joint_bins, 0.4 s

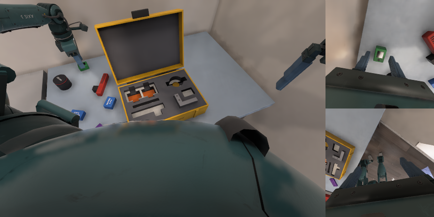R joints 112 50 -92 118 -70 97 -111, 374 -183 273, 0 0 -100, 0 -100 0, 110. L joints 95 74 -121 63 -76 68 -52, 420 607 42, 0 0 -100, -62 -78 0, 54. Torso joints 434. Base. Head 24 59. Camera 91 28 497, 47 21 -86, 41 -91 0

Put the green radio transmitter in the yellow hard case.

128 128 128 128 128 128 128 255 120 125 128 123 133 121 126 124 128 128 128 128 128 128
